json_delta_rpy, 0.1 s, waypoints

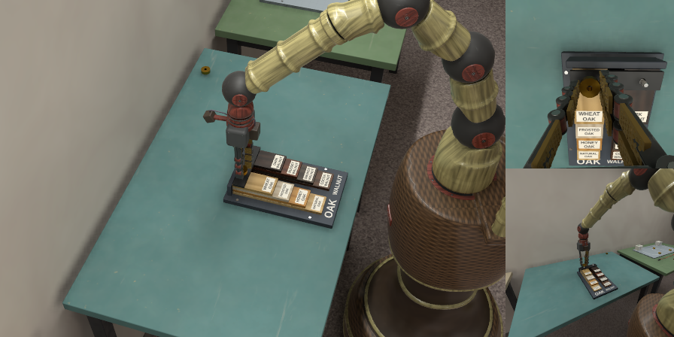R 621 12 101, 0 0 -100, -25 -97 0, 28. Base. Camera 580 1215 1487, 1 -65 -76, -100 0 -1

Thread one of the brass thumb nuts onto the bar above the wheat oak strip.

{"arm": {"position": {"x": 0.0, "y": -0.1, "z": -5.6}, "rotation": {"roll": 0.6, "pitch": 0.4, "yaw": -0.1}, "grip": 0.00}, "base": {"forward": 0.2, "left": 0.0, "turn_left": 0.1}}
